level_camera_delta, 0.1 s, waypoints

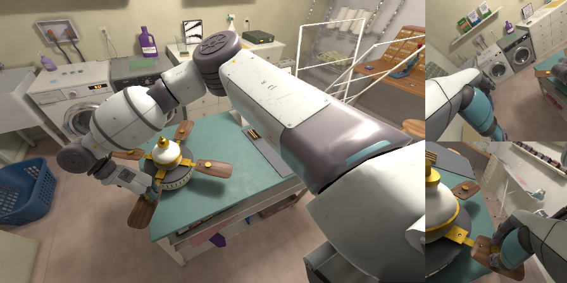R -240 562 268, 0 100 0, 96 0 -29, 18, tips 21 38 154, 34 76 155, 10 75 156. L -591 126 58, 0 100 0, 42 0 -91, 119, tips 21 14 152, 30 -130 154, 6 -130 154. Base. Head -25 46. Camera 684, 0 72 69, 100 0 0

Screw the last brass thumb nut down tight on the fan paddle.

R500500501499571501483t503524492i498489496m498487494 L500500500500500500500 B500499500 E504499
